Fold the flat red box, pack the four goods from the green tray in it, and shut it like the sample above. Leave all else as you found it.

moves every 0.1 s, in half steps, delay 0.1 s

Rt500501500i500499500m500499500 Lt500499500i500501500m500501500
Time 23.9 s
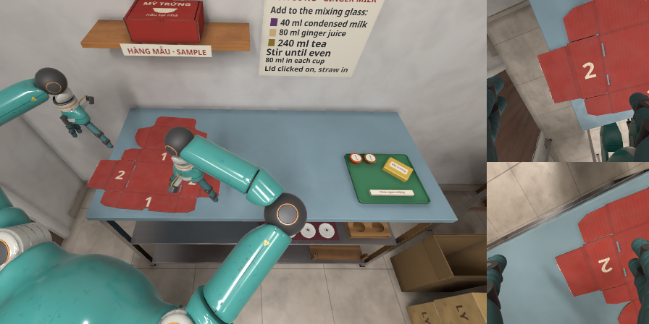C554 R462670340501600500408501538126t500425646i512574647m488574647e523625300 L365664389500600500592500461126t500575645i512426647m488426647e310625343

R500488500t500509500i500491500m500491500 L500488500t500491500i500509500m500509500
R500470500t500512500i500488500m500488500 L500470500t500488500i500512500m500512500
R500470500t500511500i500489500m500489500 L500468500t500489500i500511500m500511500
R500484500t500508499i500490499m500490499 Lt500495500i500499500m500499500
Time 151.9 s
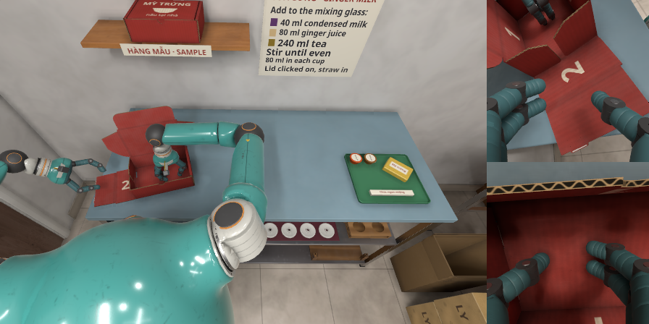C554 R431705377500600500404500473038t500472645i512527647m488527647e505640370 L365692364571568518479545414047t500533645i512469646m488469646e305640283

L473500504534540524500t500501500m500498500e499486504
L477502505533542521500i500498500e500492506
L480502508533542521500
Rt500502500 L481506506532542523500
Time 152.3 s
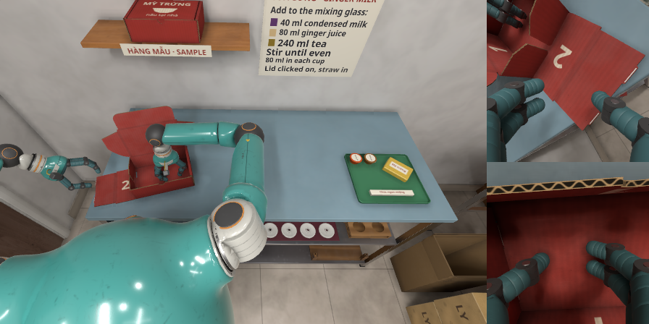C554 R431705377500600500404500473038t500472645i512527647m488527647e505640370 L360691365563576516446558439049t500534645i512468646m488468646e304638284

L482512509533544521500
L485520508529540520500
L490532505519526512500
L495538503509512505500
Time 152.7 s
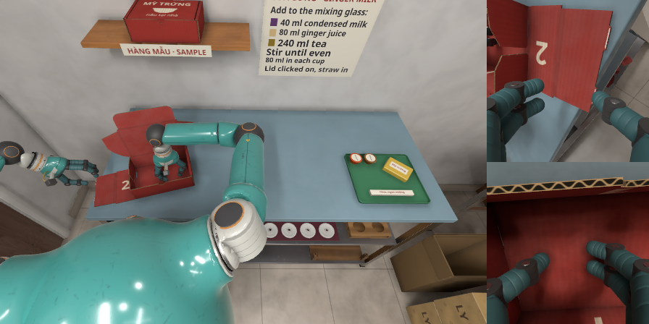C554 R431705377500600500404500473038t500472645i512527646m488527647e505640370 L356694366555582516423558474049t500534645i512467646m488467646e305639285

L497528501
hold
hold
hold
L501512504
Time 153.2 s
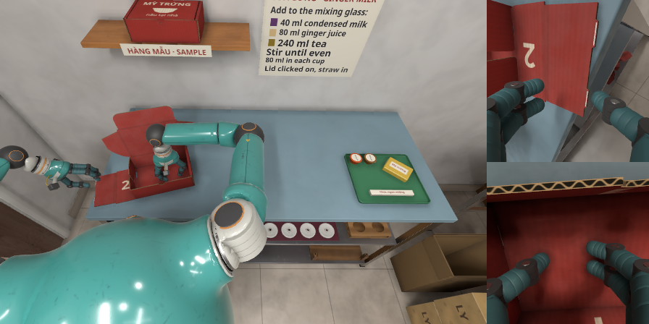C554 R431705377500600500404500473038t500472645i512527646m488527647e505640370 L356699366555582516421557477049t500534645i512467646m488467646e305641285

Ri500509502 L500520506
L500524506
Rt500502501 L500522506
L506516506
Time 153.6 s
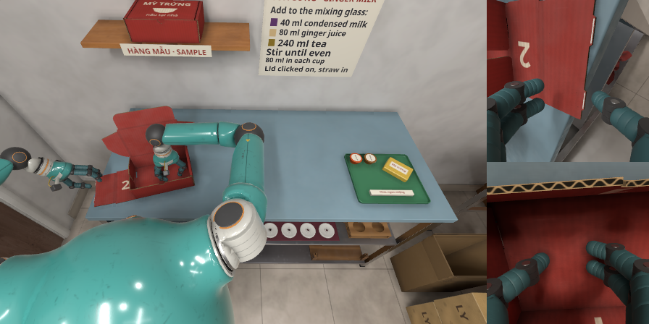C554 R431705377500600500404500473038t500472645i512527646m488527647e505640370 L356702366555582516421557477049t500534645i512467646m488467646e306643286

L510508507
Rm500499500 L515502507
L513500506
L507500504
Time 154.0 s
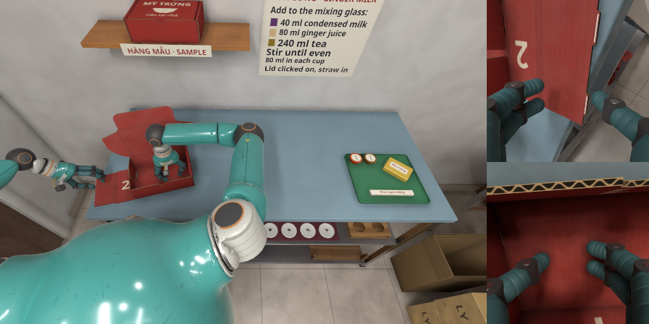C554 R431705377500600500404500473038t500472646i512527647m488527647e504640370 L358704367555582516421557477049t500534645i512467646m488467646e307645287

Rt500501500
L501502503
Lt500498500
hold
L503496503
L506488502t500497500
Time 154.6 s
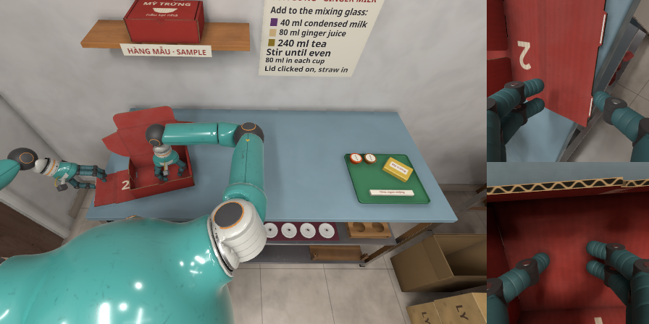C554 R431705377500600500404500473038t500472645i512527646m488527646e504640370 L359704367555582516421557477051t500535646i512467646m488467646e307645288

Rt500501501 L508484502499500502500
L509482505499500504500
L509484505497500503500t500495499
L507484504497500503500
